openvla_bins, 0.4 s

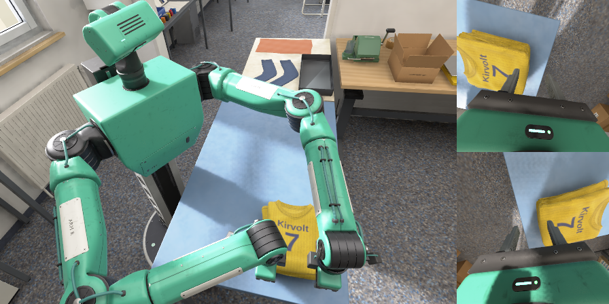R 113 317 710, 15 60 79, 20 -80 57, 60. L 244 324 685, 6 60 80, -20 79 -58, 57. Base. Camera 910, -8 -69 -72

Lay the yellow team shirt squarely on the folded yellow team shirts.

110 112 113 121 126 129 181 117 106 116 123 128 129 182 128 128 128
